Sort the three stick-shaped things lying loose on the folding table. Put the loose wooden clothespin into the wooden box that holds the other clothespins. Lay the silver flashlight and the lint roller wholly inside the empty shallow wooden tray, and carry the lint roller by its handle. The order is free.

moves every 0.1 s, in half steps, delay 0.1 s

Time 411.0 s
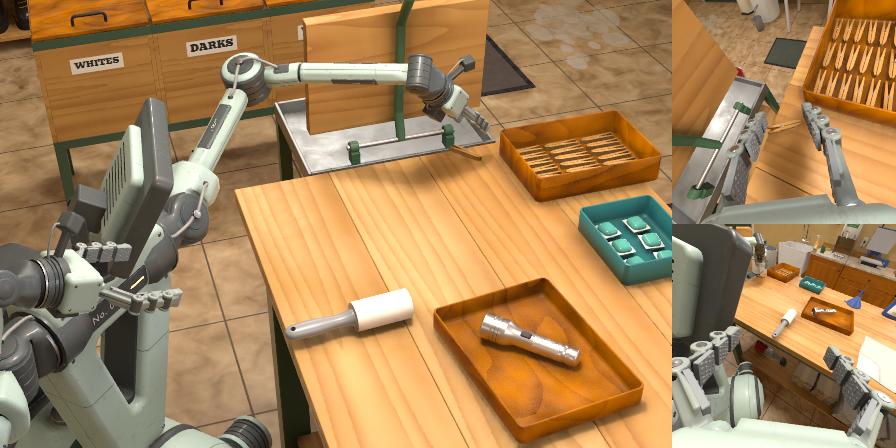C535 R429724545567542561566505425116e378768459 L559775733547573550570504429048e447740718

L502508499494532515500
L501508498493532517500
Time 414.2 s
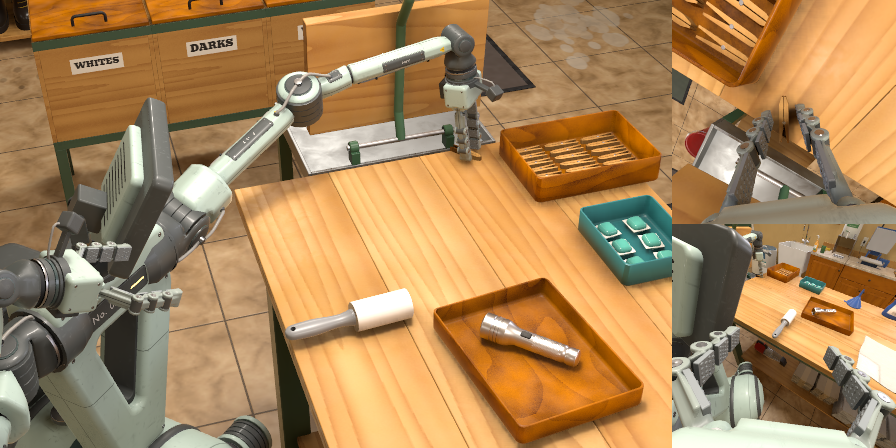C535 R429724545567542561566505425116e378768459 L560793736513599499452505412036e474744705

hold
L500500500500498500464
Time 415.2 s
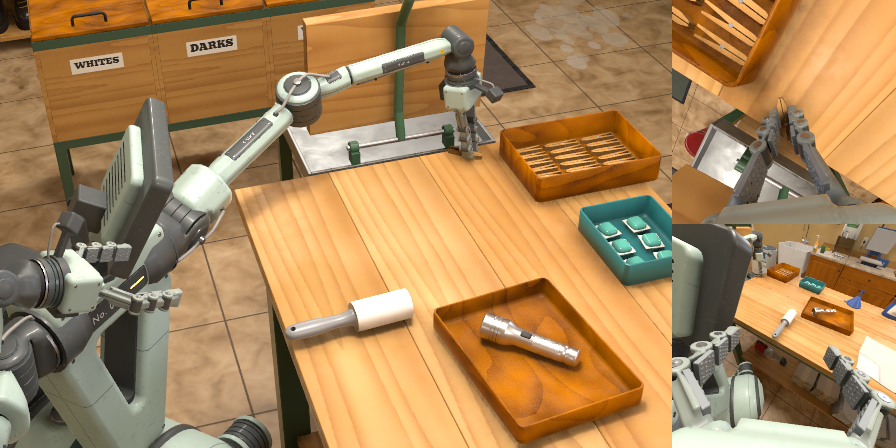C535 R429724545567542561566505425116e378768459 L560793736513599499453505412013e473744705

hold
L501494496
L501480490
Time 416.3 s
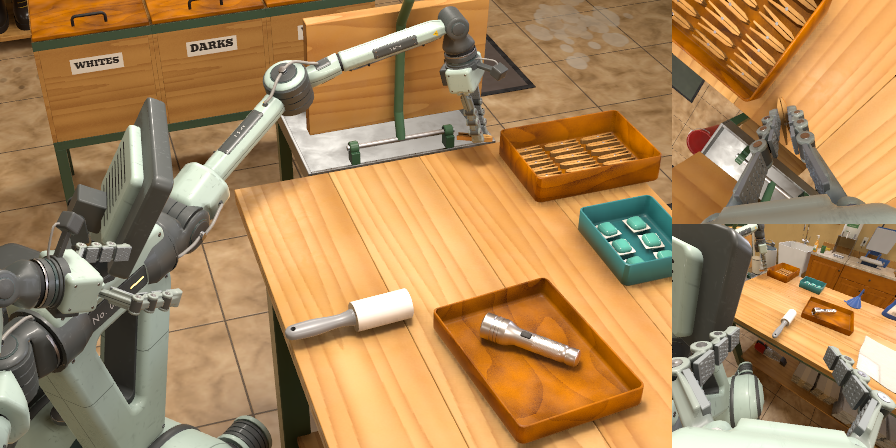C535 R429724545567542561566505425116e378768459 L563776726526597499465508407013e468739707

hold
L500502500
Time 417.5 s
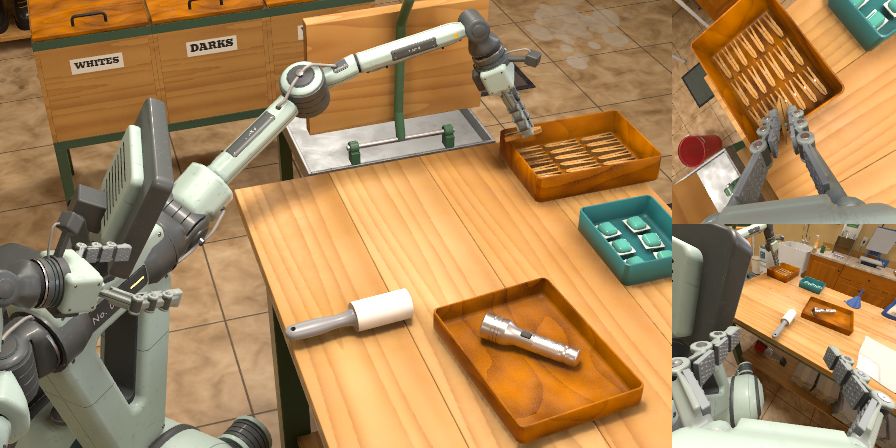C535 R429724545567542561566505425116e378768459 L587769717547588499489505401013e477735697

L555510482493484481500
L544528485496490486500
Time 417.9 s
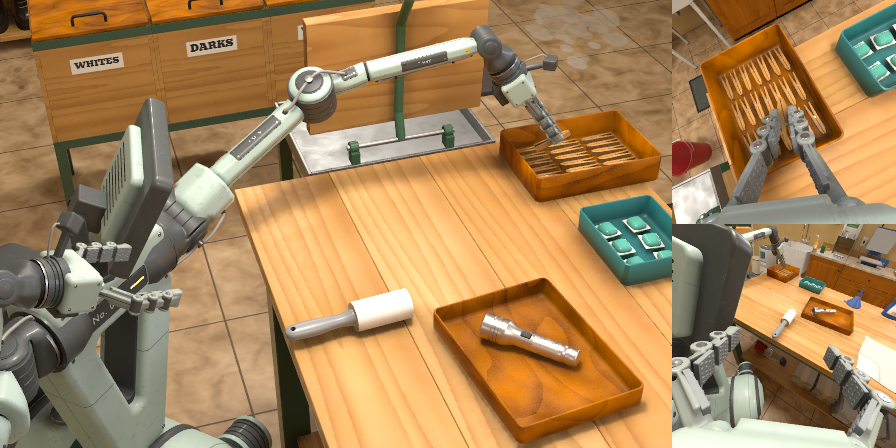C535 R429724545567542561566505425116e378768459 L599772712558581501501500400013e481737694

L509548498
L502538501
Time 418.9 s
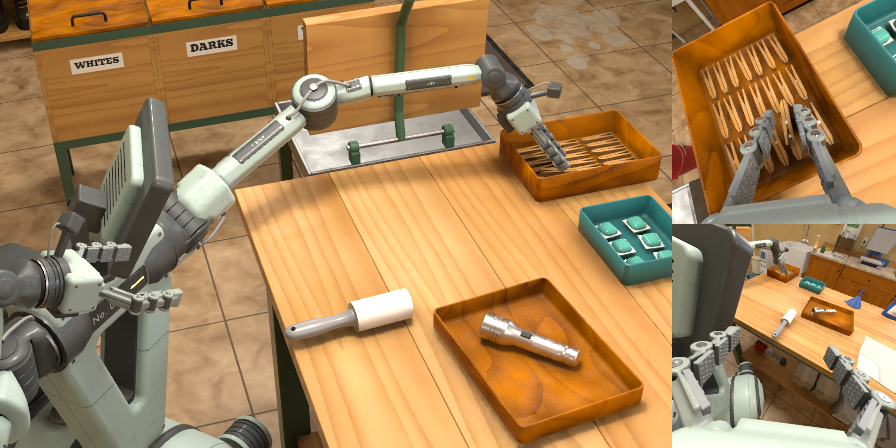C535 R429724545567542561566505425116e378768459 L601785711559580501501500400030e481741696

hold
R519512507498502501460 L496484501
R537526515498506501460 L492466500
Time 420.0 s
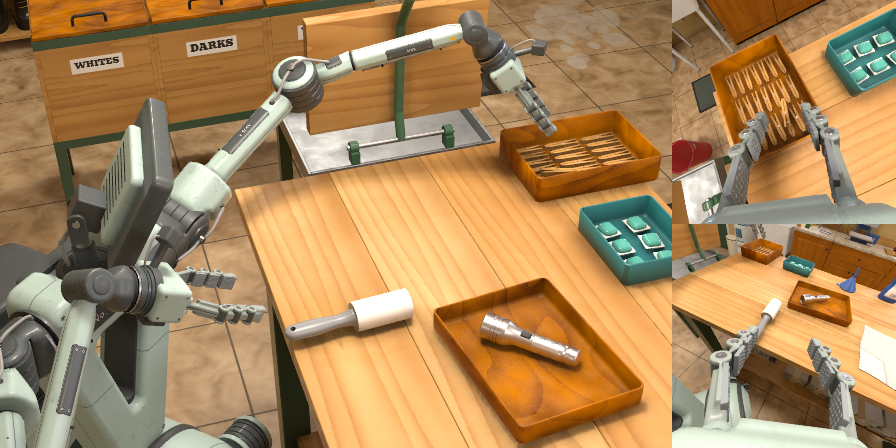C535 R459744555572550548554503416072e395767463 L591760709560580501501500400059e473733700

R581560537495514505500 L467466484499500502540
R576560546494516507500 L472472488499500502540
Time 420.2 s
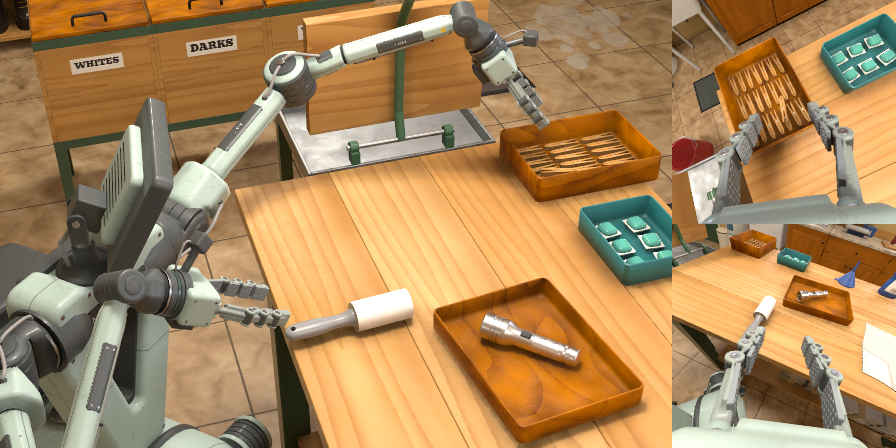C535 R469751559574552544550502414057e402768466 L587755708560580501501500400074e469731702

R565560558495516505500 L483486493499500502532
R553560569497512503500
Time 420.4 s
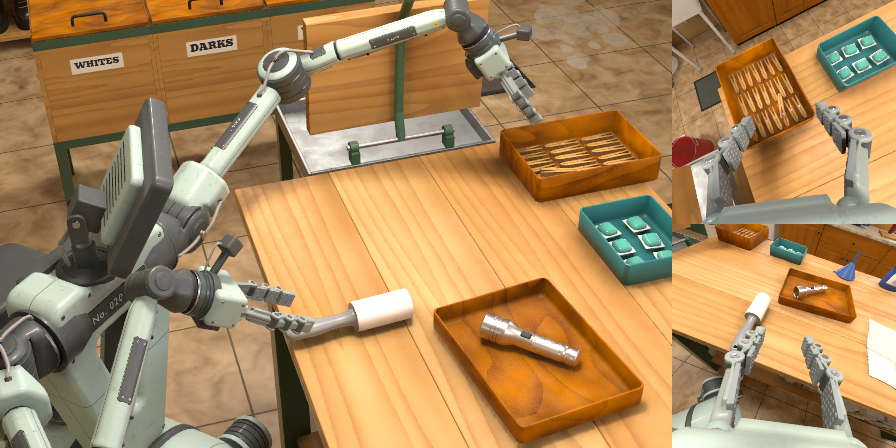C535 R477757564574555538545501411057e411768470 L584751706560580501501500400097e467730703

R538556579497510503500 L498502499
R524550584499508502500
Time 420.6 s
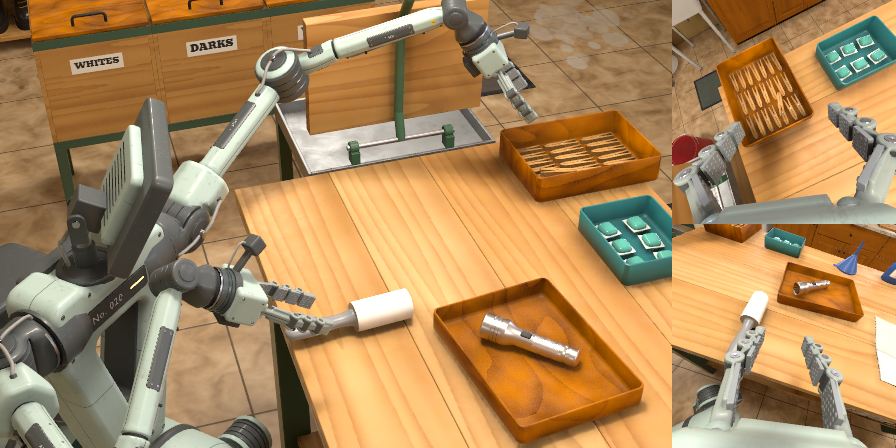C535 R483764571575556534541500409057e420768476 L583751706559580501502500400116e466730704

R513542580499508502500
R504536574499508502500
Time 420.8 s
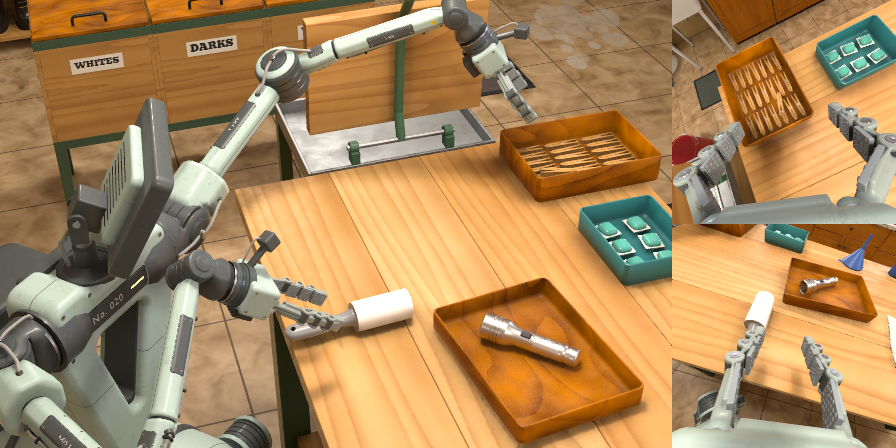C535 R486770580576557531538500408057e428768483 L583751706559581501501500400116e466730704

R500530566499506502500
R501524556500504500500
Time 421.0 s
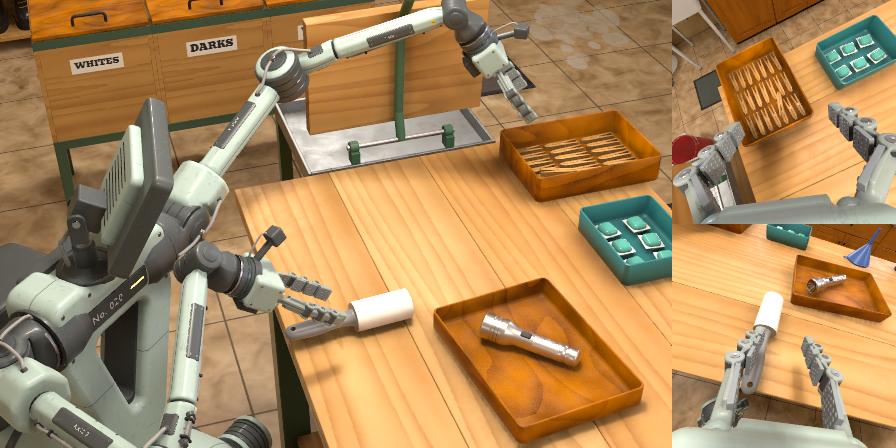C535 R487774588576558529535500406057e435767491 L583751706559581501501500400116e466730704

R501514532500502500500
hold
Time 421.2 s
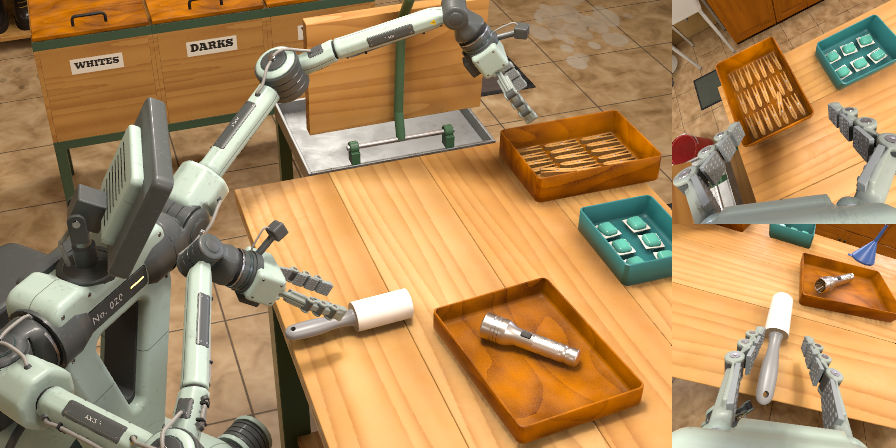C535 R487777595576558527533500406057e440767497 L583751706559581501501500400116e466730704

R498500499
hold
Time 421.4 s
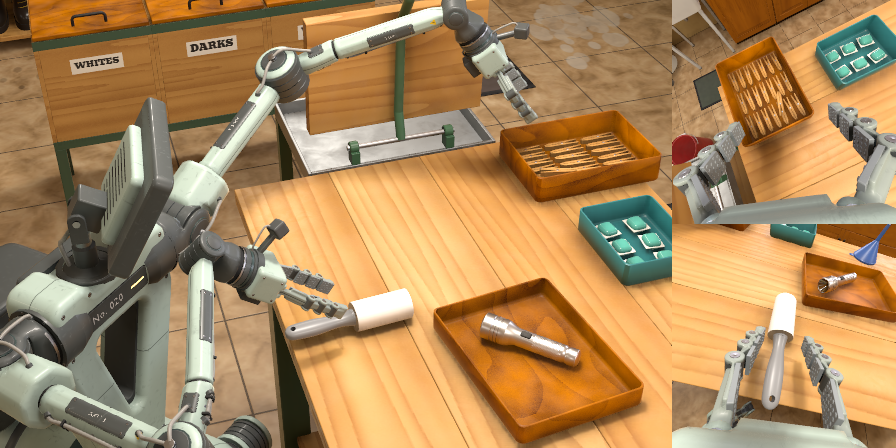C535 R488777596577559527533500406057e441766498 L583751706559581501501500400116e466730704

R500504500
R499516502
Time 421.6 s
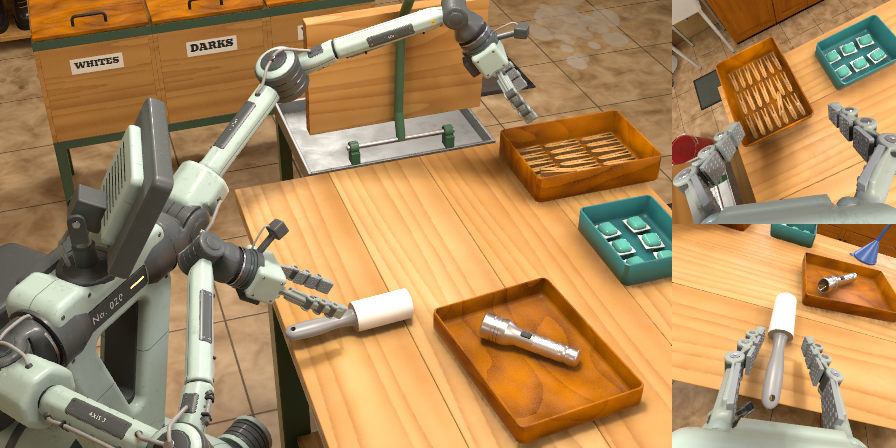C535 R487777596576558527533500406057e441767498 L583751706559581501501500400116e466730704

R499530502
R503540503
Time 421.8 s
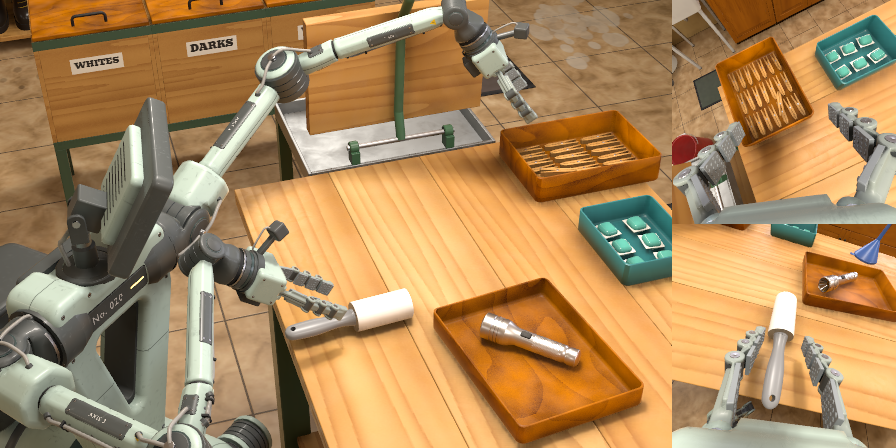C535 R487780596576559527533500406057e441769498 L583751706559581501501500400116e466730704

R505542504
R507538504
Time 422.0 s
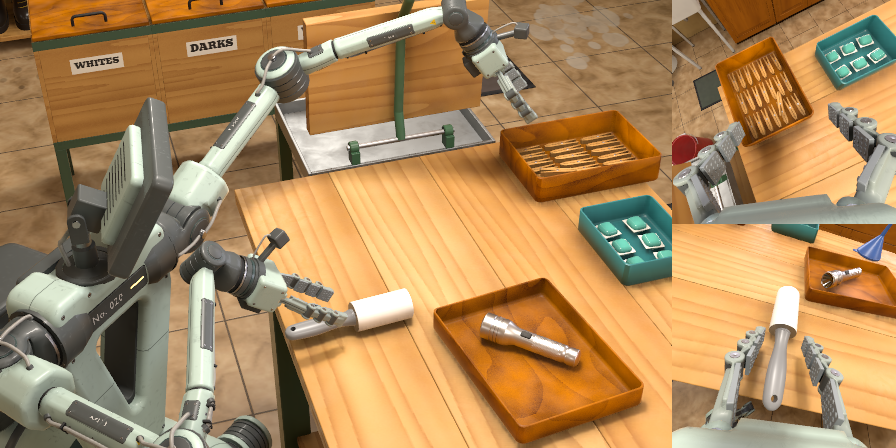C535 R488783596576558527534500406057e440770498 L583751706559581501501500400116e466730704

R507532504500498500460
R508526502500498500460
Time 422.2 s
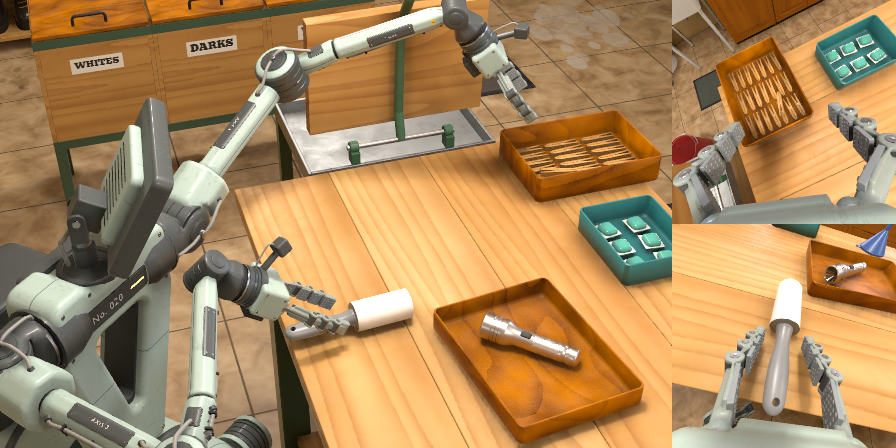C535 R488787597576558527533500406057e440773498 L583751706559581501501500400116e466730704

R508518502500500500460
R504510501
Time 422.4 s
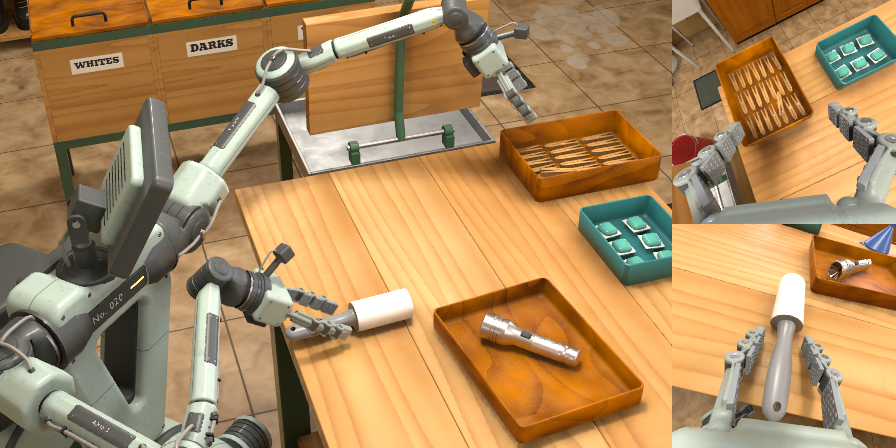C535 R489790597576558528534500406057e440775497 L583751706559581501501500400116e466730704

hold
R500500500500500500460
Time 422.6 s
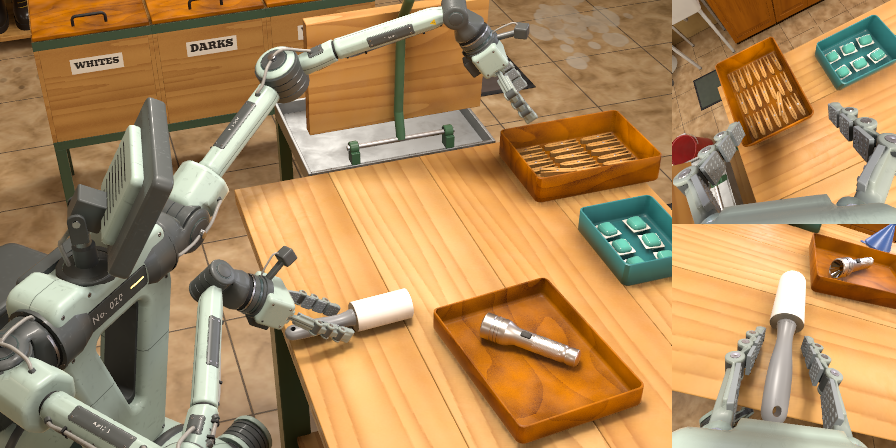C535 R490792597576558528534500406048e440776498 L583751706559581501501500400116e466730704

R500500500500500500460
R500500500500500500471
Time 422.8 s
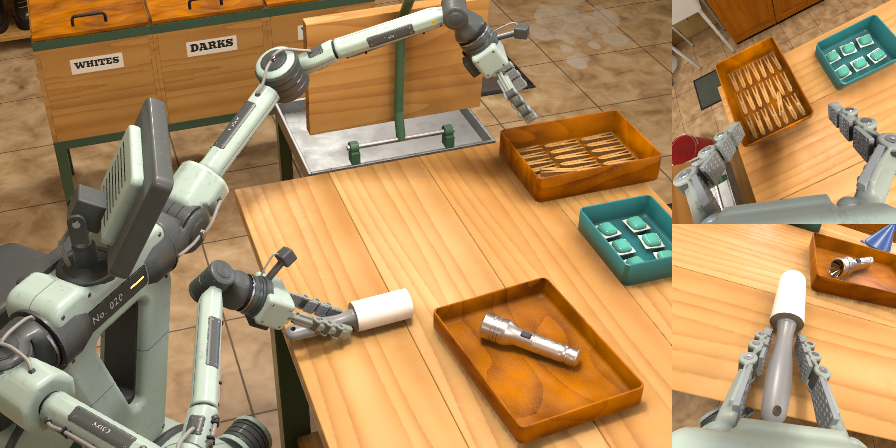C535 R490792597576558528534500406029e440776498 L583751706559581501501500400116e466730704

hold
hold
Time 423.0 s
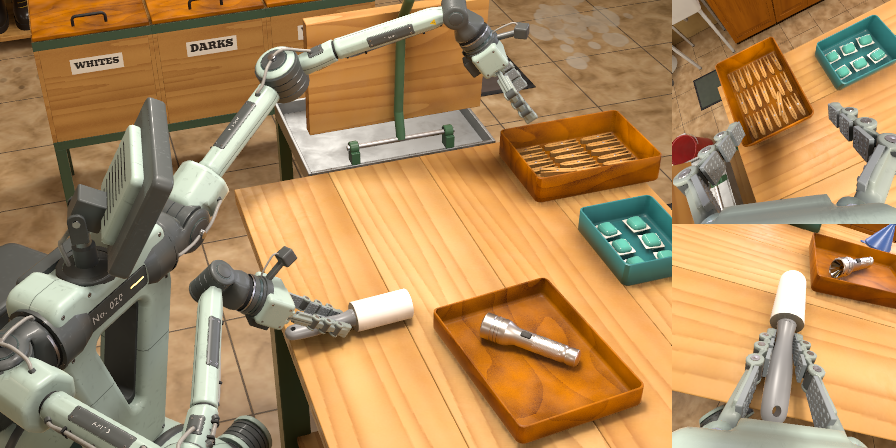C535 R490792597576558528534500406025e440776498 L583751706559581501501500400116e466730704

R500498500
R500486500
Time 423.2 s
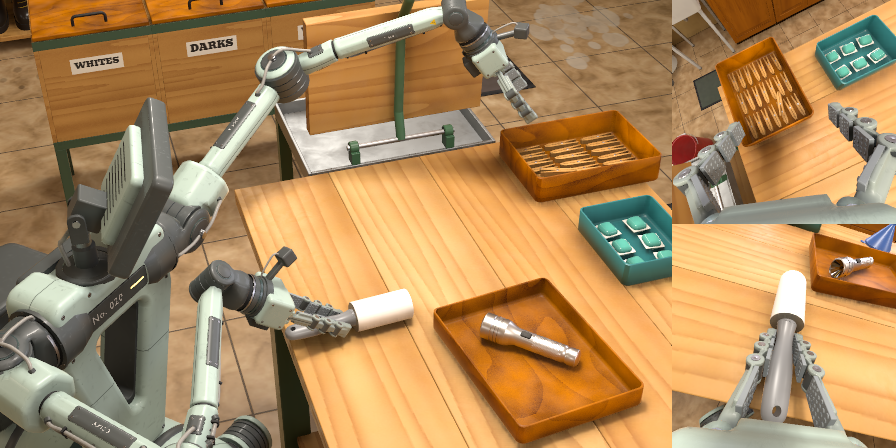C535 R490792597576558528534500406025e440776498 L583751706559581501501500400116e466730704

R500470500
R502456501
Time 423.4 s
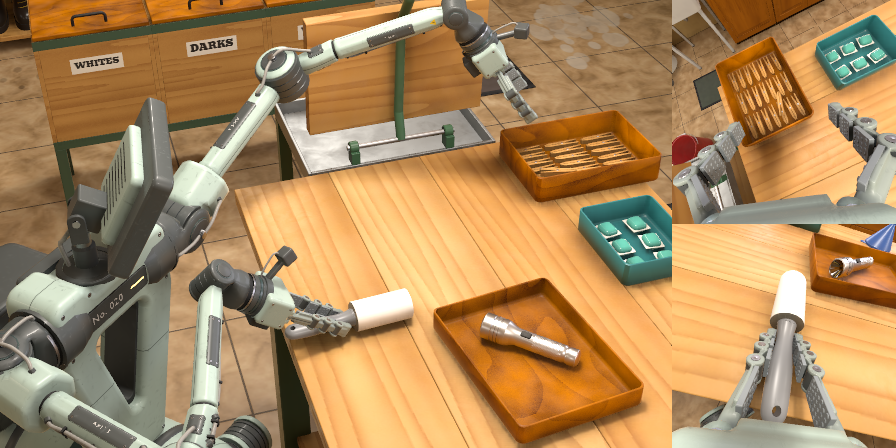C535 R490790597576559528534500406024e440774498 L583751706559581501501500400116e466730704

R504446499
R514444496
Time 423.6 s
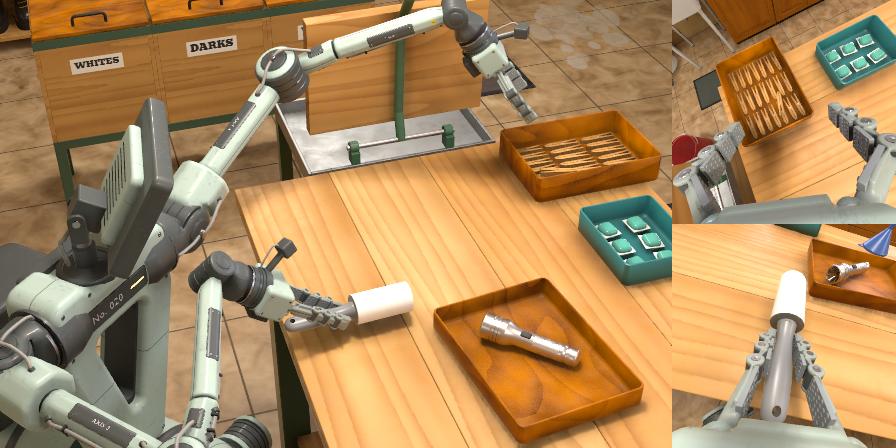C535 R490786597576559528534500406024e441772498 L583751706559581501501500400116e466730704

R523446494
R529456494
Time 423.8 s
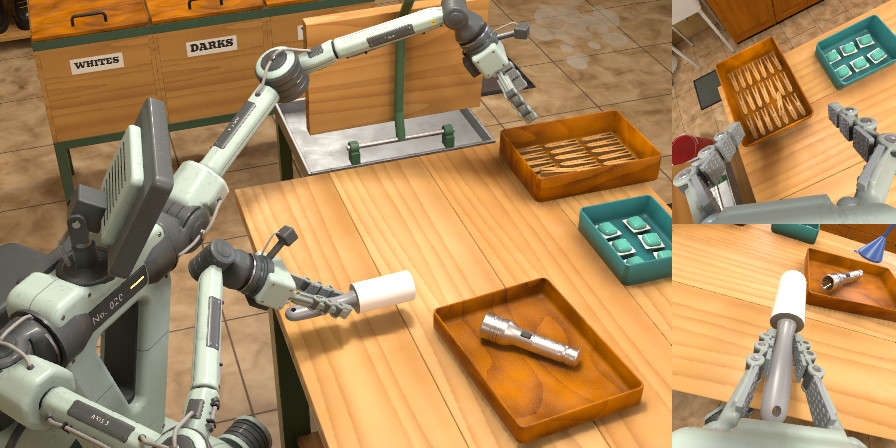C535 R491780597576559527534500406024e441769499 L583751706559581501501500400116e466730704

R529464494
R518480497
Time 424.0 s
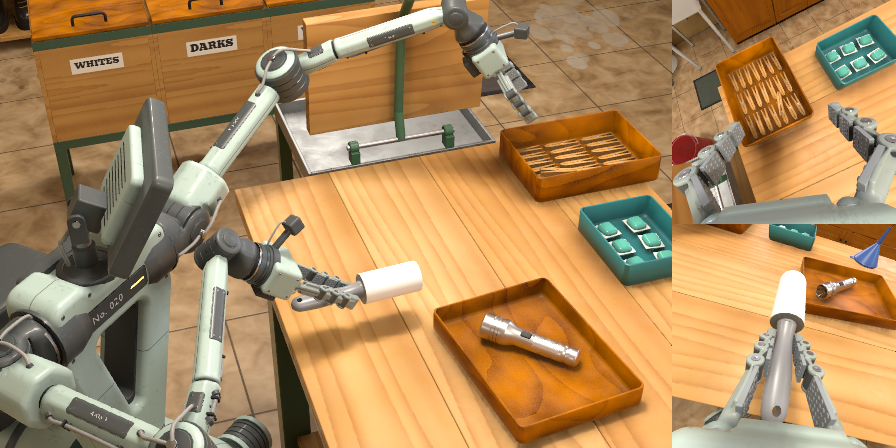C535 R494775596576559527534500406024e441766499 L583751706559581501501500400116e466730704

R505492497
Re497496495
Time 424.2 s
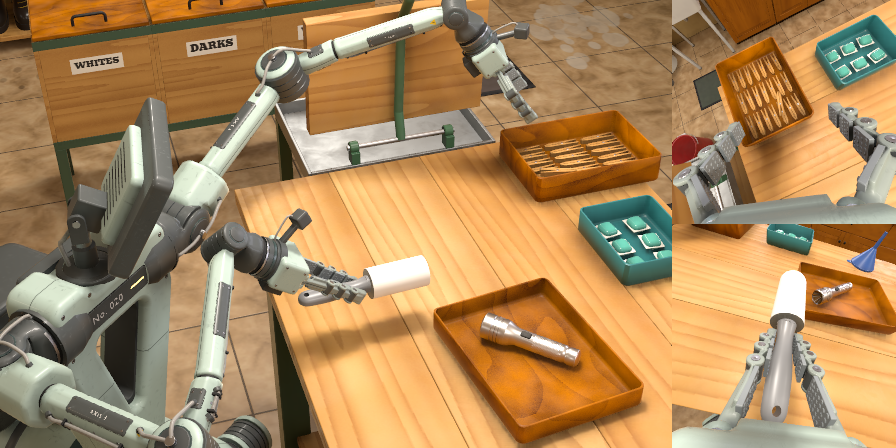C535 R496772596576559528534500406024e441765499 L583751706559581501501500400116e466730704

hold
hold
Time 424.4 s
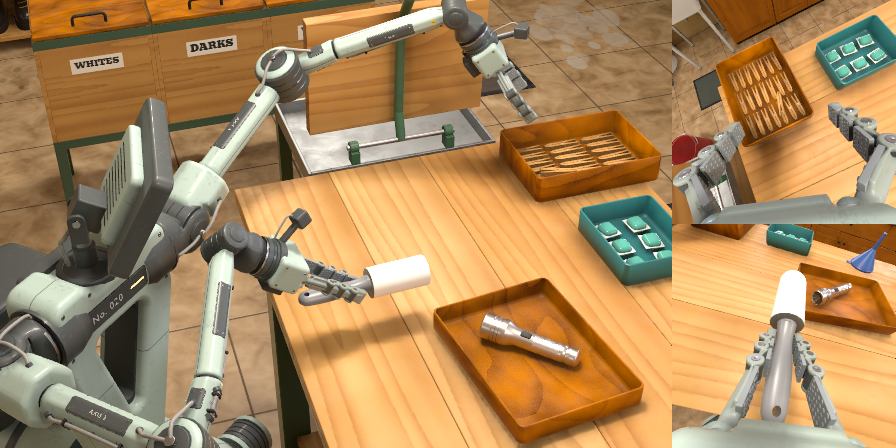C535 R497772595576559528534500406024e441765499 L583751706559581501501500400116e466730704

R521498493502508501500
R541498487502516501500
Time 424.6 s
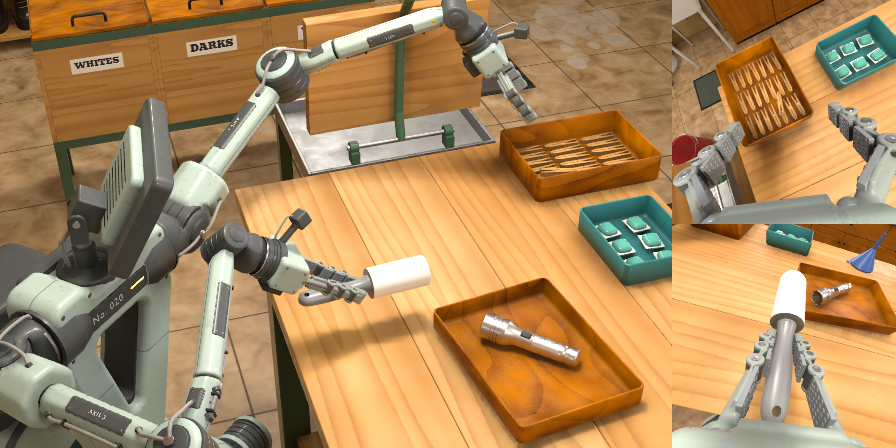C535 R497772595576559528534500406024e441765499 L583751706559581501501500400116e466730703

R558498479501522502500
R567496475503528503500
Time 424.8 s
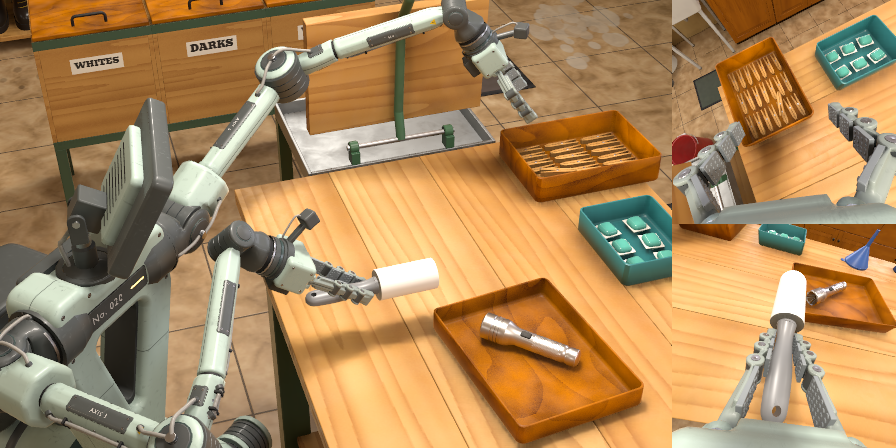C535 R501772594577559523528501404024e442764500 L583751706559581501501500400116e466730704

R578494472504532501500
R586496468504534501500
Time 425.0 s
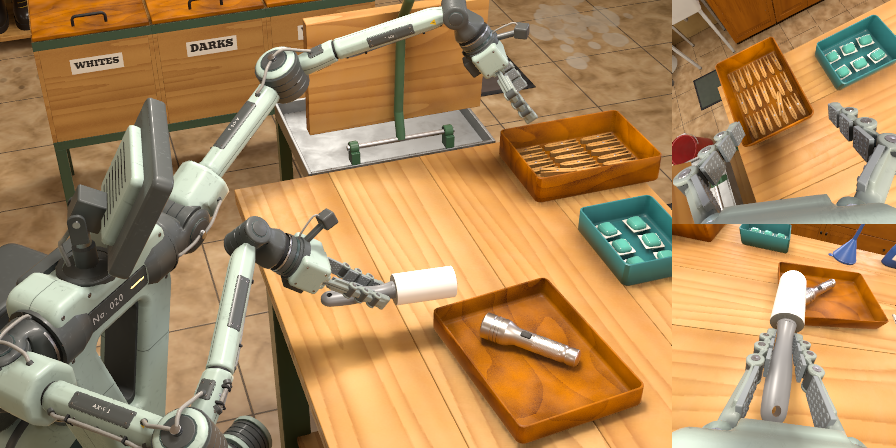C535 R508771591578560516518502402024e443763503 L583751706559581501501500400116e466730704

R588494467504536501500
R590494469504536501500
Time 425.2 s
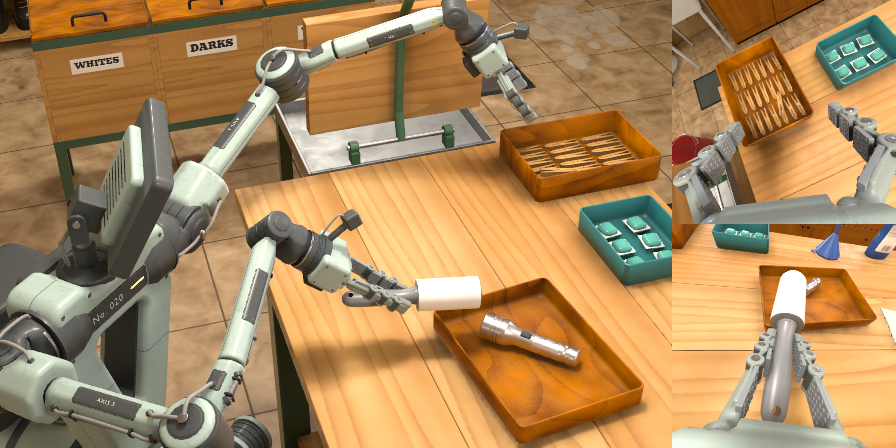C535 R518771587579561507505504400024e445762506 L583751706559581501501500400116e466730704

R588494469504536499500
R588494467504536499500
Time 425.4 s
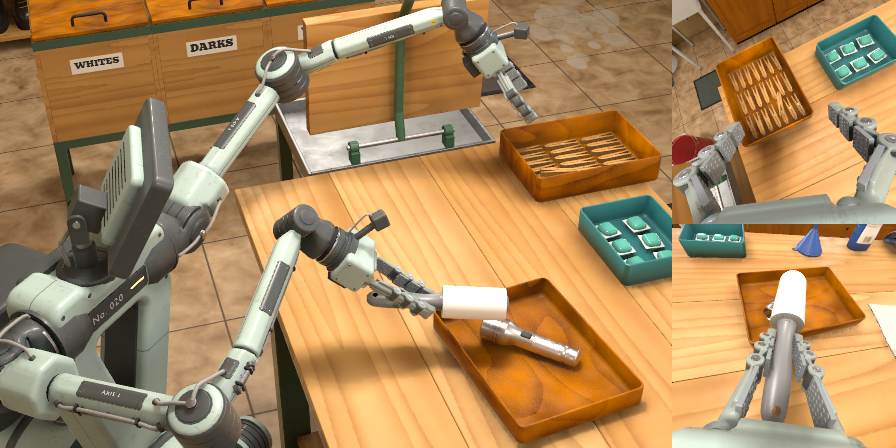C535 R528771584578562496491505401024e448760512 L583751706559581501501500400116e466730704

R586494468504536499500
R581496471504536499500
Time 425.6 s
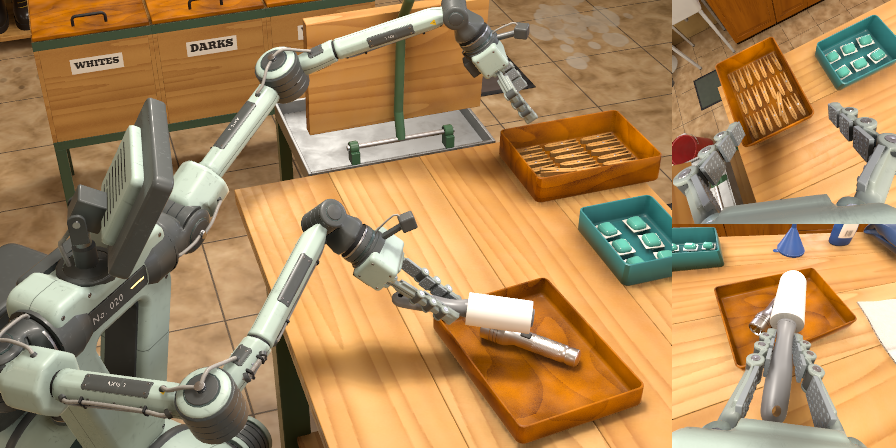C535 R537770580577563487478507403024e450758518 L583751706559581501501500400116e466730704

R569500476504536499500
R555508480504532499500e508476567
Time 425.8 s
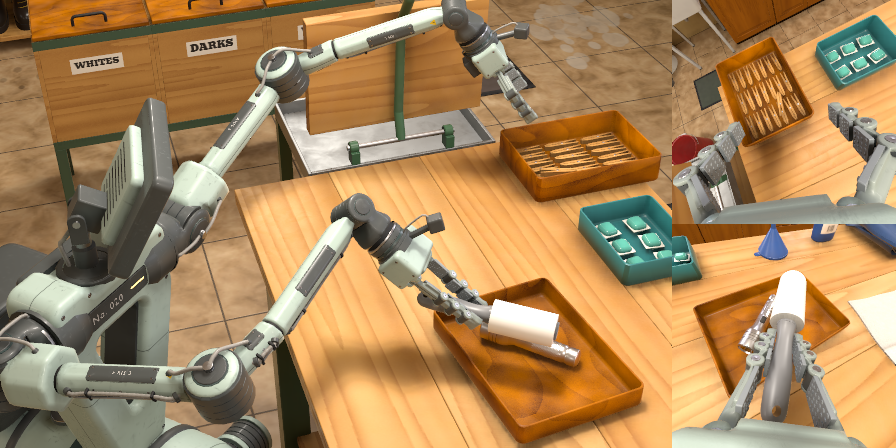C535 R546770576574564477464508407024e452756526 L583751706559581501501500400116e466730704

R549518483503524497500e506482554
R544528483501516496500e503498540
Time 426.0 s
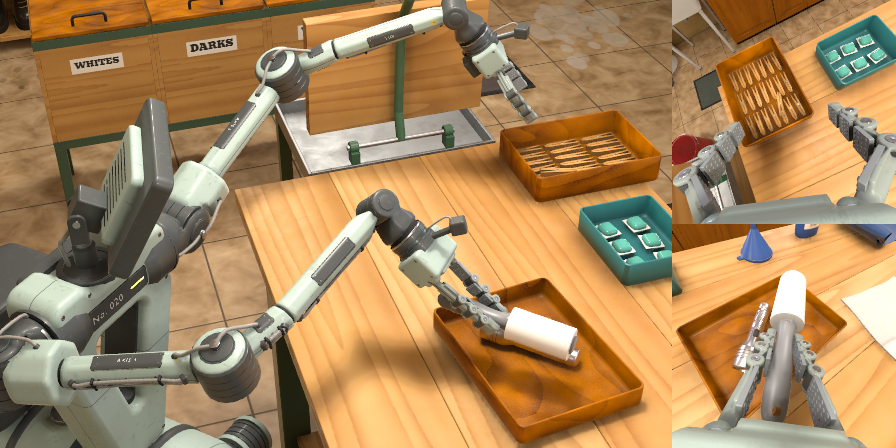C535 R553771574570565469452509413024e453754534 L583751706559581501501500400116e466730704

R537544488
R525552492
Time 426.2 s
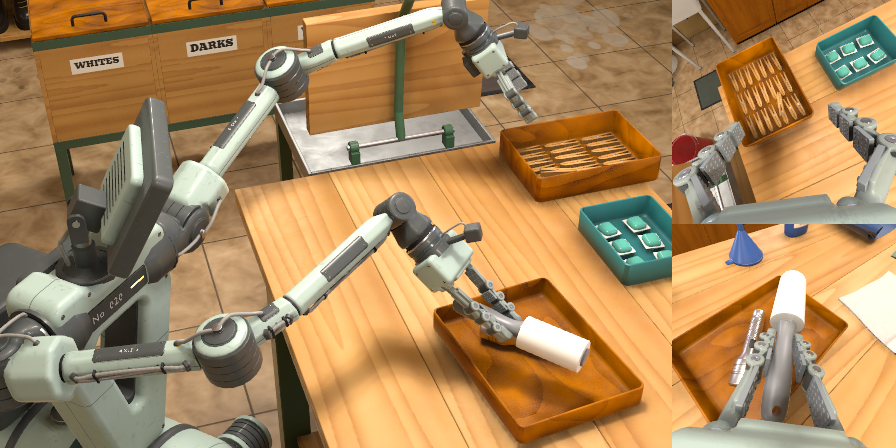C535 R558774572568564465447510416024e453753539 L583751706559581501501500400116e466730704

R513550497
R504544499 L500498500
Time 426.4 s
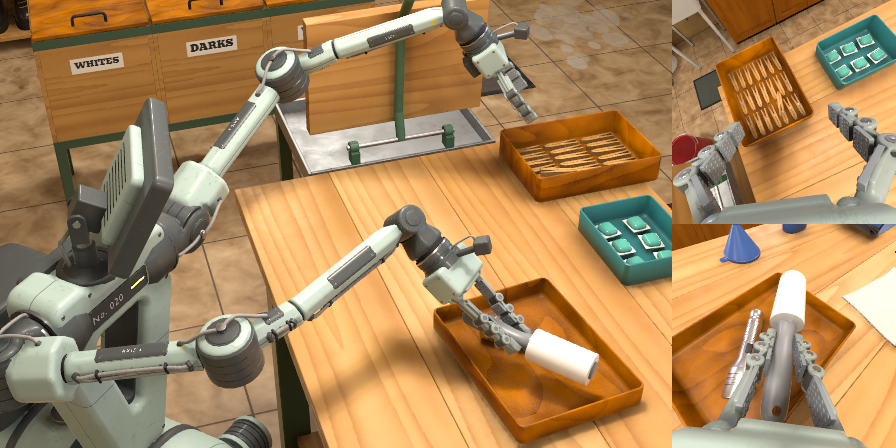C535 R561779571568564464446510416024e454756540 L583751706559581501501500400116e466730704

R500536500
R500526500500500500516
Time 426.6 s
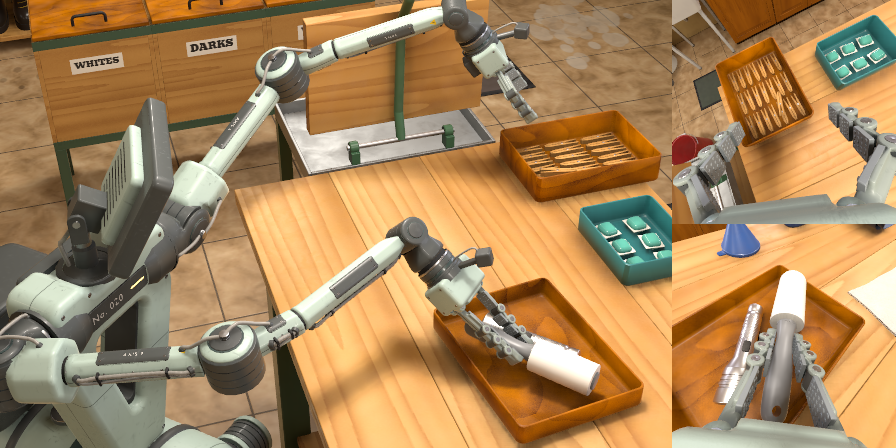C535 R561784571568564464447511416024e454759539 L583751706559581501501500400116e466730703

R500514500
hold
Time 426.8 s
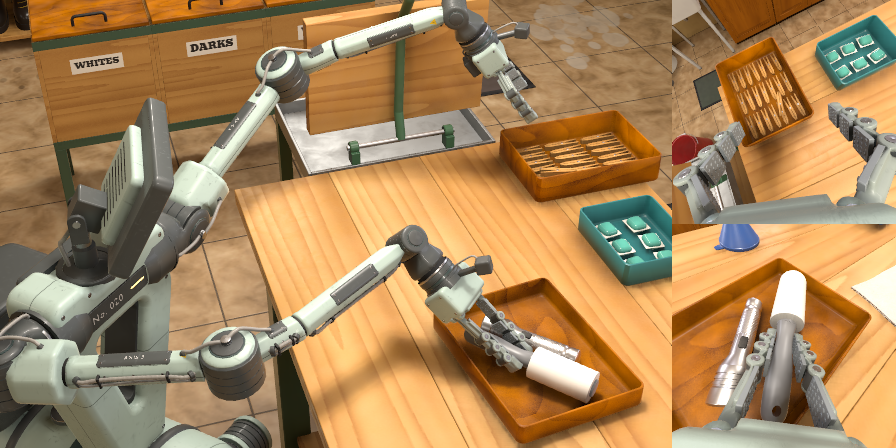C535 R561788570568564464447511416024e454761539 L583751706559581501501500400116e466730703

hold
hold
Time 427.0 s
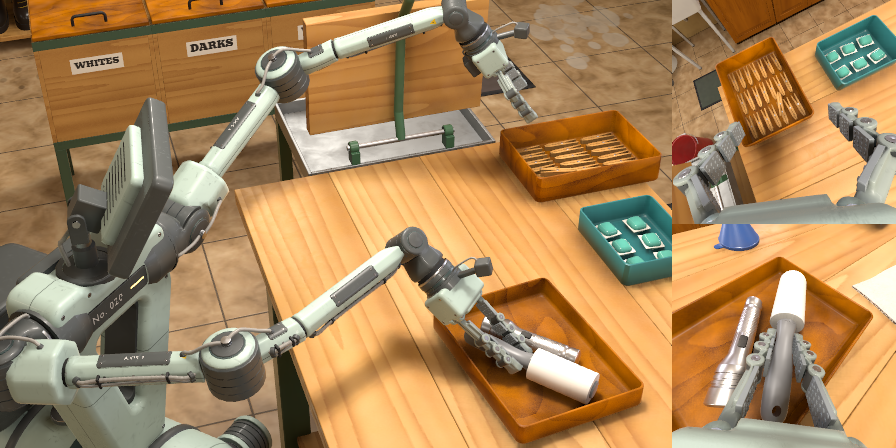C535 R561788571569563464447511416026e454761538 L583751706559581501501500400116e466730703

hold
hold
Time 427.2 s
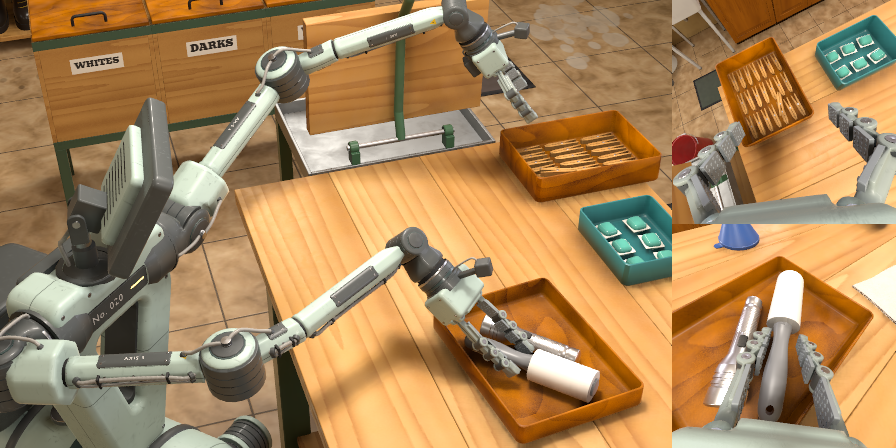C535 R561788570568564464447511416041e454761538 L583751706559581501501500400116e466730703

hold
hold
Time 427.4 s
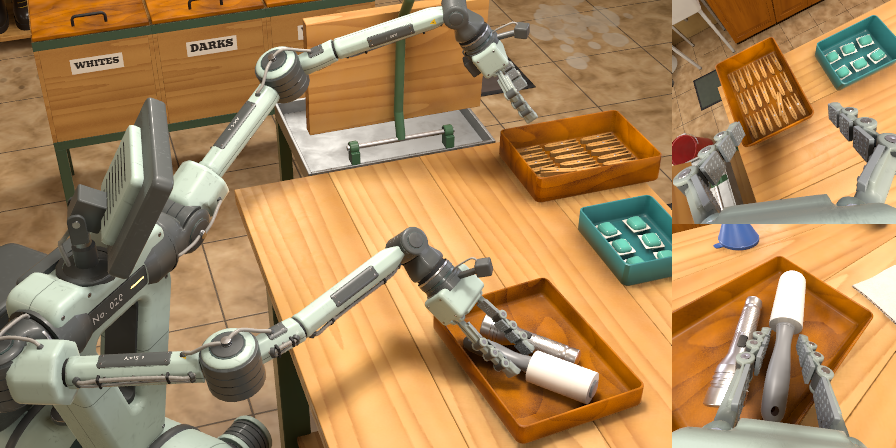C535 R561788570568564464447511416041e454761538 L583751706559581501501500400116e466730703

R498498501
R493484502
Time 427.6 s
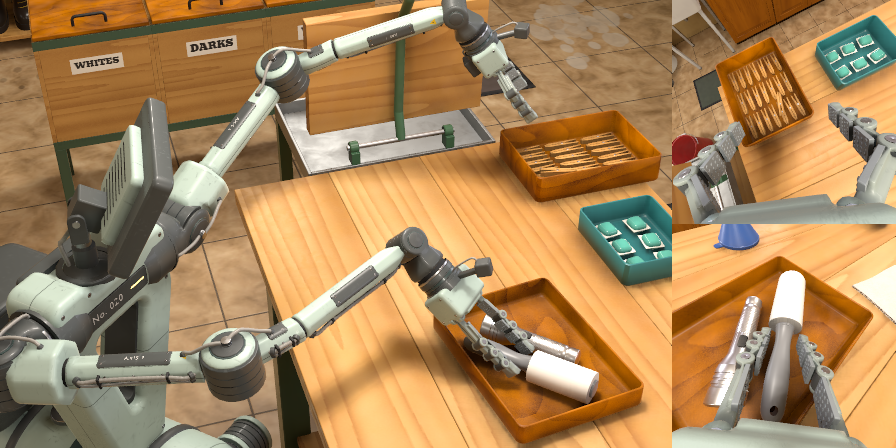C535 R561788570568564464447511416041e454761538 L583751706559581501501500400116e466730703

R489468503
R482454503
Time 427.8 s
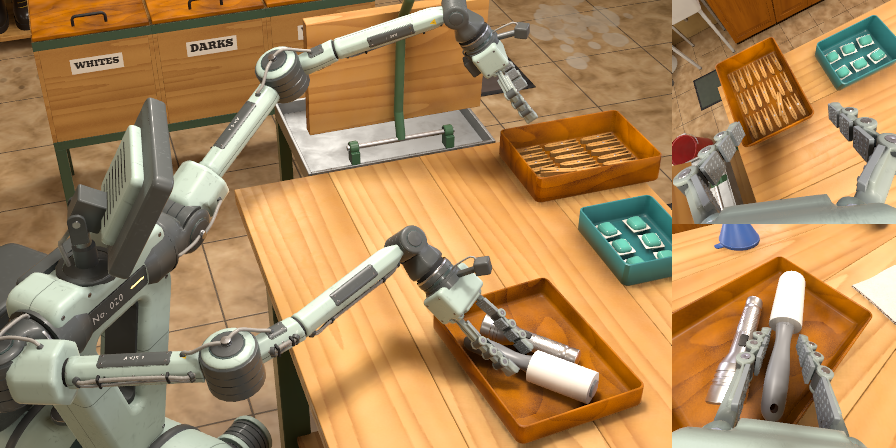C535 R561787571569564465447511416041e454760538 L583751706559581501501500400116e466730703

R478446504500500500540
R470436504500500500540
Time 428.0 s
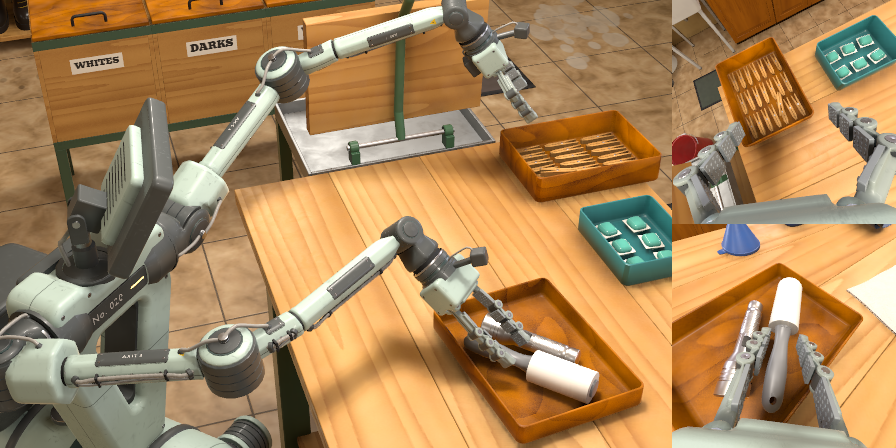C535 R559782571569564465447511416041e454758537 L583751706559581501501500400116e466730703

R463430504499500502540
R460432501499500502540
